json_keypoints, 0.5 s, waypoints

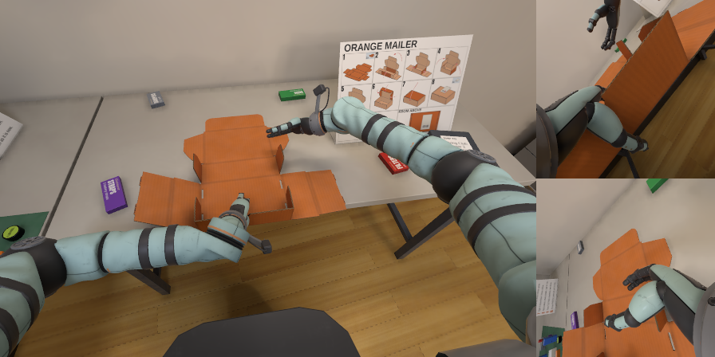R 616 -103 120, -11 99 -10, 68 1 -73, 60, tips 12 4 104, 18 76 105, 4 76 105. L 415 0 6, 16 -3 -99, -97 18 -17, 70, tips 13 0 105, 17 -81 105, 4 -85 104. Base. Head -8 49. Camera 108 -12 587, 59 -10 -80, -15 -99 1
{"right": {"points": [629.7, -221.9, 131.7, 588.7, -103.6, 148.8, 643.3, -103.1, 90.7], "thumb": [12.5, 3.5, 104.0], "index": [17.6, 75.8, 105.2], "middle": [3.7, 75.9, 105.2]}, "left": {"points": [395.3, 3.7, 124.1, 371.2, 7.7, -1.7, 458.4, -8.3, 13.3], "thumb": [12.8, -0.4, 104.7], "index": [17.3, -81.0, 105.0], "middle": [3.7, -84.8, 103.9]}, "base": [0.0, 0.0, 0.000], "head": [-0.148, 0.847]}

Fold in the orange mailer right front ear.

{"right": {"points": [632.1, -222.8, 128.6, 593.4, -103.8, 147.0, 646.9, -104.0, 87.7], "thumb": [12.6, 3.5, 104.0], "index": [17.5, 75.8, 105.2], "middle": [3.7, 75.9, 105.3]}, "left": {"points": [399.7, 3.4, 114.8, 372.6, 8.3, -9.6, 456.1, -7.1, 1.1], "thumb": [13.0, -0.8, 104.4], "index": [18.1, -77.0, 105.8], "middle": [3.6, -80.7, 104.9]}}
